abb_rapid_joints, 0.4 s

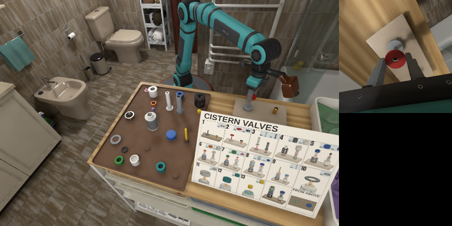R joints -18 10 85 0 85 -22, 727 219 113, 0 0 -100, -64 77 0, 43. Base. Camera 1304 -191 737, -67 2 -74, 15 98 -11
MoveAbsJ [-18.2,9.9,84.6,0.1,85.2,-21.7], vmax, fine, tool0;
g_MoveTo 42.5;
Set_base [0.0,0.0,0.0];

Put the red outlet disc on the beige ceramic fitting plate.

MoveAbsJ [-18.2,9.9,85.2,0.1,84.5,-21.7], vmax, fine, tool0;
g_MoveTo 31.7;
Set_base [0.1,0.1,0.0];
